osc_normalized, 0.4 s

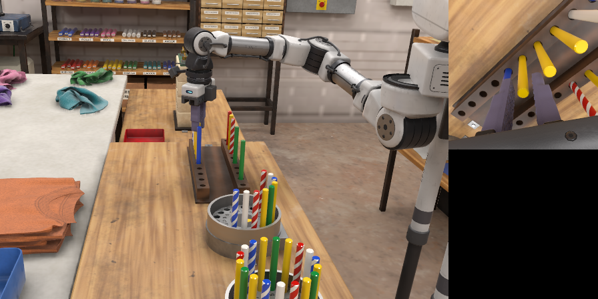R 750 -87 133, 0 -1 -100, -20 -98 1, 22. Base. Camera 463 1104 555, 16 -91 -37, -98 -19 4

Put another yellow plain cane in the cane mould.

[0.000, 0.000, 0.000, 0.000, 0.000, 0.000, 1.00, 0.000, 0.000, 0.000]
